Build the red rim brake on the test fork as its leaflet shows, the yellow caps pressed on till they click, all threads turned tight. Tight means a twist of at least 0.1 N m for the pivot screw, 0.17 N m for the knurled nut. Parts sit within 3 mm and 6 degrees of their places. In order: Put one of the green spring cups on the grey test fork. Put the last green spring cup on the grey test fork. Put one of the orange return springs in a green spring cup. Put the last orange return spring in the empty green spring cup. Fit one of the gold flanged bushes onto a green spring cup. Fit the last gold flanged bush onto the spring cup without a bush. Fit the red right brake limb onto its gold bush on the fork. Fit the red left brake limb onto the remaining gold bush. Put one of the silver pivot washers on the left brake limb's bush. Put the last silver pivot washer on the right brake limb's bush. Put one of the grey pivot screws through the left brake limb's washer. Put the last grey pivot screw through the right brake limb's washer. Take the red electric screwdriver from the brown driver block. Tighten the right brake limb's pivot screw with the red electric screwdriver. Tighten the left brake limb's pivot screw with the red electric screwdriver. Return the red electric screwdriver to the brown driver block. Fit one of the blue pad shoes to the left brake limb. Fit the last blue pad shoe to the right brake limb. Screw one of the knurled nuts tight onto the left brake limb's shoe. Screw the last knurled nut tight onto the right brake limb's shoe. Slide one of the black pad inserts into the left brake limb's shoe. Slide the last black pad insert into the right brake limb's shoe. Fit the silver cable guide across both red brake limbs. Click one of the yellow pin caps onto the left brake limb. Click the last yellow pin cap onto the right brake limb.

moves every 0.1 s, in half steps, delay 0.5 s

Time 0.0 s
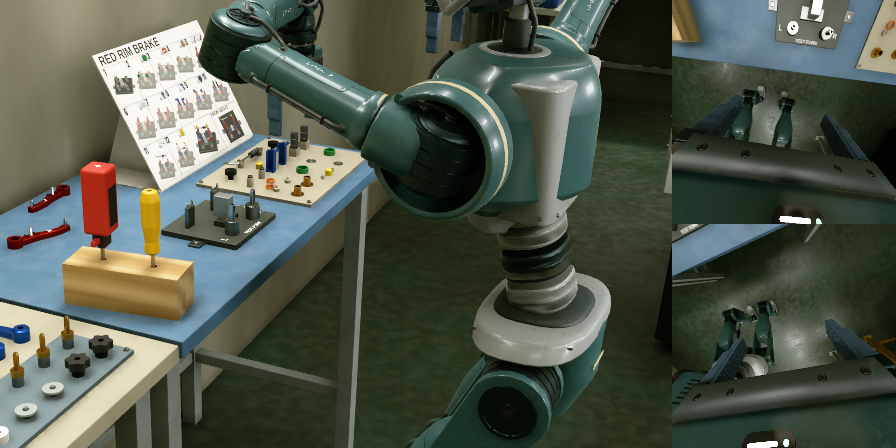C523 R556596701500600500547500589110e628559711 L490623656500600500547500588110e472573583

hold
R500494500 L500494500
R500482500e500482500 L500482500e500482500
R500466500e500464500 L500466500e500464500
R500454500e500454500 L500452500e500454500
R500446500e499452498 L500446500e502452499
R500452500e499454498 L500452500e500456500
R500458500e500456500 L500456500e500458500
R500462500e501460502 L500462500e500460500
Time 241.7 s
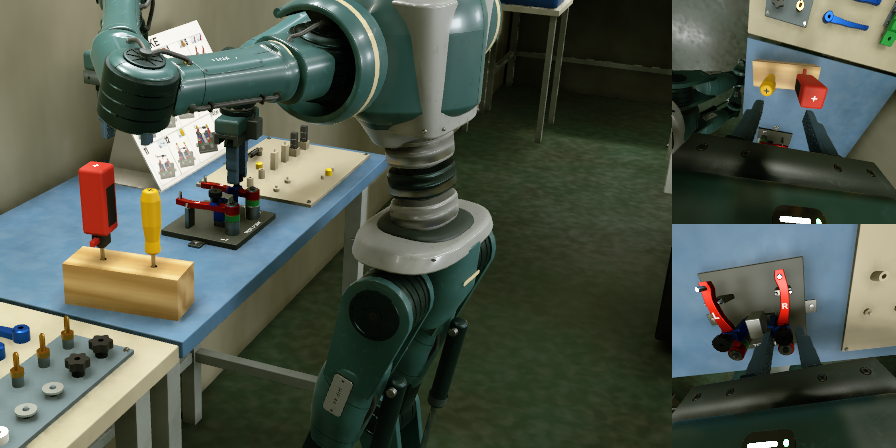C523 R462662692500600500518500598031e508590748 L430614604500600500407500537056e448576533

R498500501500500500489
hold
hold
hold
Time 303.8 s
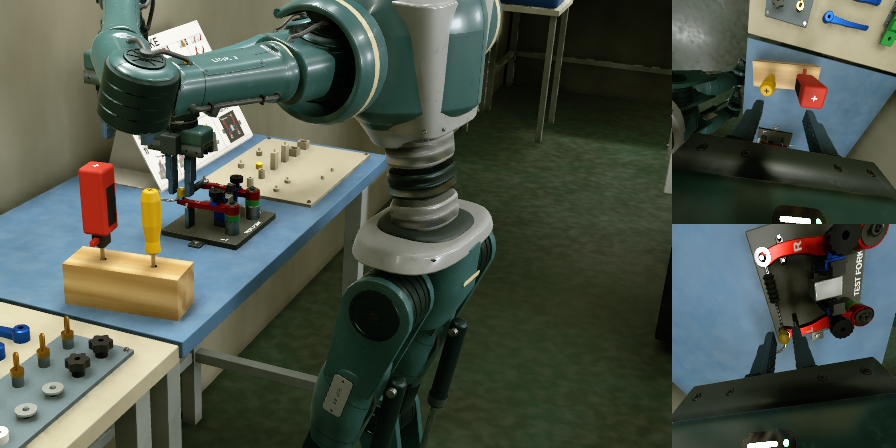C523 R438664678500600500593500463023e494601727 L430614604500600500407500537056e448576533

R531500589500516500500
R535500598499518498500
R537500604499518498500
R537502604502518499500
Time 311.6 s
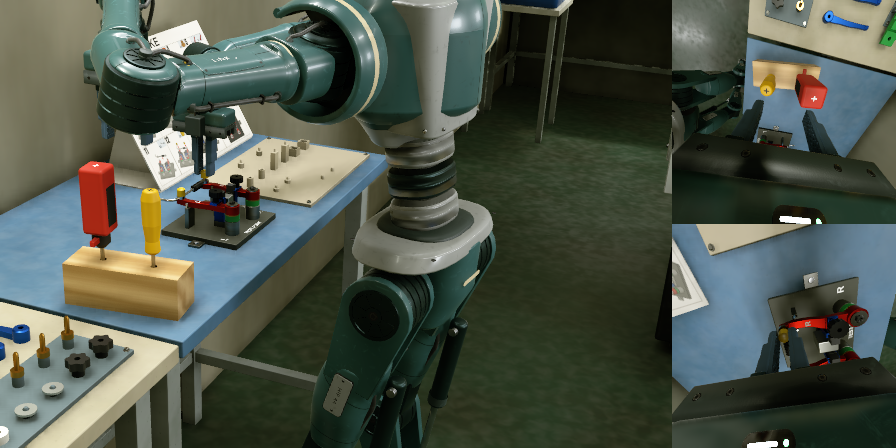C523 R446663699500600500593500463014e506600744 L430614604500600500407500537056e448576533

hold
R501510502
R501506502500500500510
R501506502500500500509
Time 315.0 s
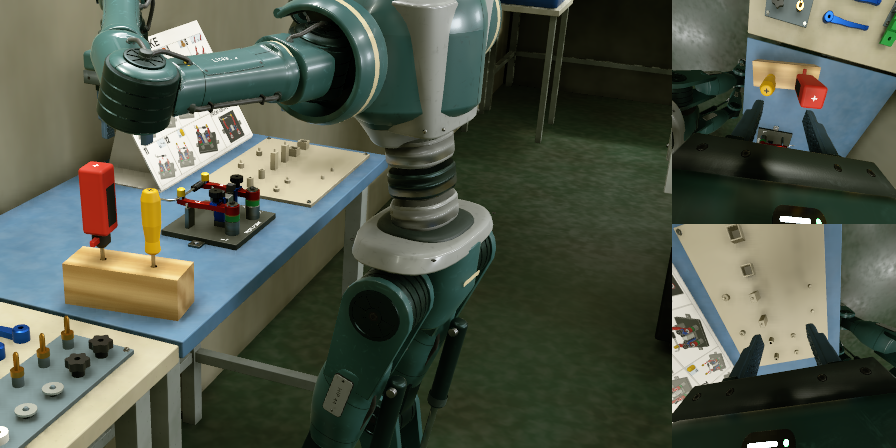C523 R490648759500600500593500464060e564586766 L430614604500600500407500537056e448576533

hold
hold
hold
hold
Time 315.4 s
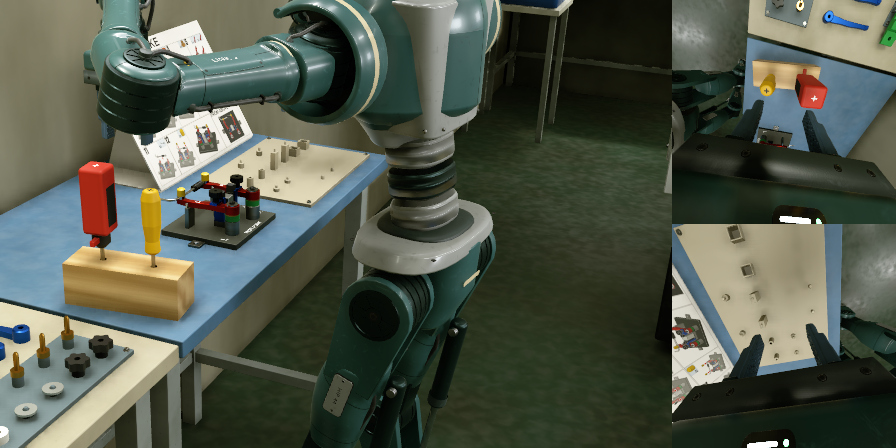C523 R490648759500600500593500464060e564586766 L430614604500600500407500537056e448576533

hold
hold
hold
hold
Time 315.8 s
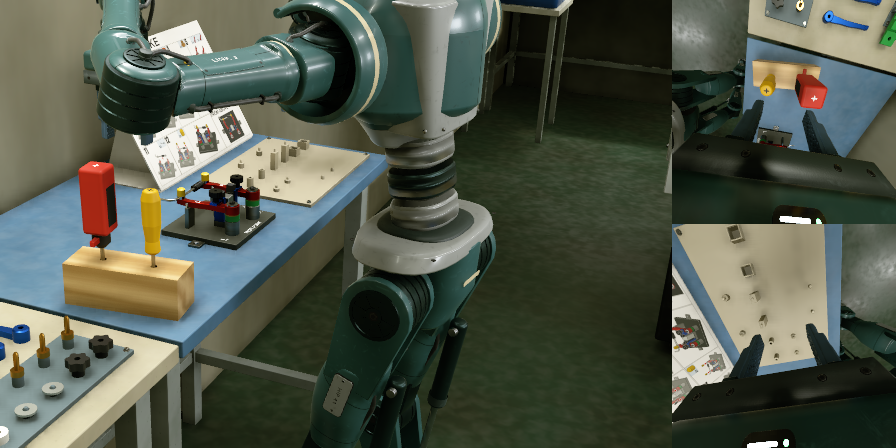C523 R490648759500600500593500464060e564586766 L430614604500600500407500537056e448576533

done
